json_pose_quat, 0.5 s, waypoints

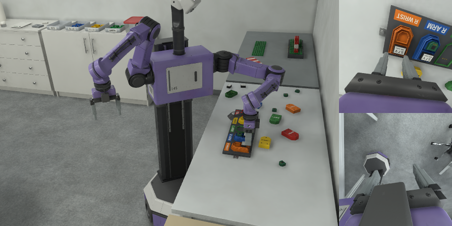R 371 -445 1069, 0 0 -100, 0 -100 0, 94. L 493 187 853, 0 0 -100, -86 51 0, 40. Base. Camera 1707 -543 1778, -84 24 -48, 30 95 -5
{"right": {"position": [0.371, -0.445, 1.069], "rotation": [0.000, 1.000, 0.000, 0.001], "gripper": 0.094}, "left": {"position": [0.493, 0.187, 0.853], "rotation": [0.001, -0.494, 0.870, 0.000], "gripper": 0.040}, "base": [0.000, 0.000, 0.000]}

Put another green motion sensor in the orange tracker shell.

{"right": {"position": [0.372, -0.445, 1.069]}, "left": {"position": [0.625, 0.277, 0.836], "rotation": [0.001, -0.732, 0.682, 0.000]}}
